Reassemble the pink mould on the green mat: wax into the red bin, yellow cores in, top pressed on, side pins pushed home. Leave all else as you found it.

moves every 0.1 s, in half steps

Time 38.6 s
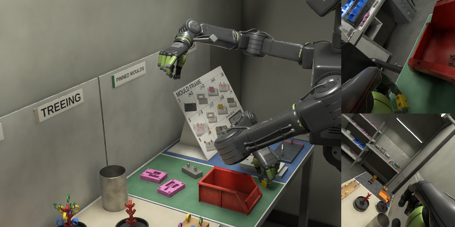C522 R493616618476590464461457418013t517528606i518567608m506543574r490540566l478539560e576605685 L571707598512599506454500589011t515472624i515436625m507456566r490460558l479460553e536648549

hold
hold
L500492498m500499498r500499499l500499499
L500486498500498502500
L494478502500492506500
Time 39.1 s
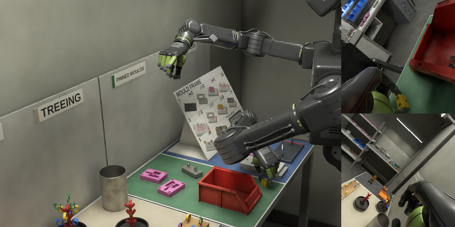C522 R493616618476590464461457418013t517528606i518567608m506543574r490540566l478539560e576605685 L571706598512599506454500589011t515472624i515436625m507456564r490459557l478459552e536648549

L488474509500486510500r499499499
L481476513501480516500
L475478515501474520500
L473482517503470522500
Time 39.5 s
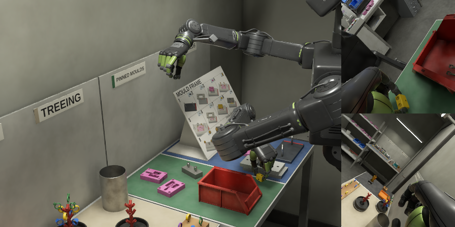C522 R493616618476590464461457418013t517528606i518567608m506543574r490540566l478539560e576605685 L567701600499600507442494581011t515472624i515436625m507455563r490458556l478458551e534645550

L471484517503470522500
L471486515503470524500
L471486515503468522500
L471486515503468522500
